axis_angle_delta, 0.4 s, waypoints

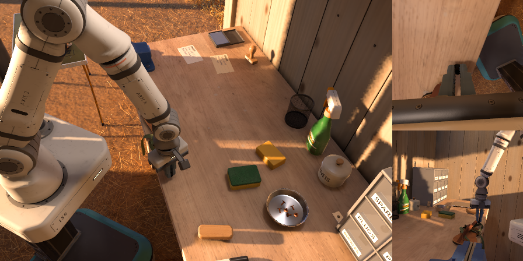R 361 222 914, -1 0 -100, -42 -91 1, 8. Camera 668 -233 1748, -28 59 -76, 90 44 0

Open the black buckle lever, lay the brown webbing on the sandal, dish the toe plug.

position: 4.8 0.8 6.1; rotation: 0.01 -0.01 1.00 4.1; gripper: 0.5
